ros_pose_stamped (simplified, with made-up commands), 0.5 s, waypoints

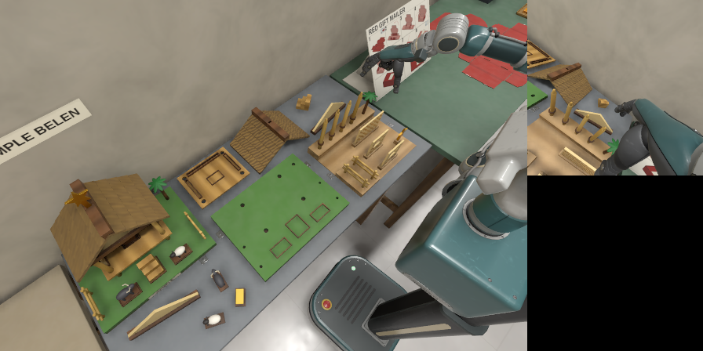R 434 -367 261, 3 10 -99, 100 -1 3, 96, tips 15 -12 123, 23 106 124, 6 106 125, -10 39 67, -21 38 60. Base. Camera 205 407 897, 36 -36 -86, -74 -68 -2
pose: {position: {x: 0.4336, y: -0.3674, z: 0.2607}, orientation: {x: -0.710, y: -0.703, z: -0.049, w: 0.025}}
gripper: {position: 0.0960}
thumb: {thumb_x: 0.0150, thumb_y: -0.0123, thumb_z: 0.1230}
index: {index_x: 0.0232, index_y: 0.1055, index_z: 0.1243}
middle: {middle_x: 0.0061, middle_y: 0.1063, middle_z: 0.1253}
ring: {ring_x: -0.0101, ring_y: 0.0393, ring_z: 0.0670}
little: {little_x: -0.0213, little_y: 0.0383, little_z: 0.0600}
base: {forward: 0.0000, left: 0.0000, turn_left: 0.000}

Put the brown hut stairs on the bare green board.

pose: {position: {x: 0.5157, y: -0.3994, z: 0.2181}, orientation: {x: -0.670, y: -0.732, z: -0.102, w: 0.070}}
thumb: {thumb_x: 0.0149, thumb_y: -0.0120, thumb_z: 0.1231}
index: {index_x: 0.0226, index_y: 0.1056, index_z: 0.1243}
middle: {middle_x: 0.0054, middle_y: 0.1063, middle_z: 0.1253}
ring: {ring_x: -0.0101, ring_y: 0.0403, ring_z: 0.0662}
little: {little_x: -0.0212, little_y: 0.0393, little_z: 0.0593}
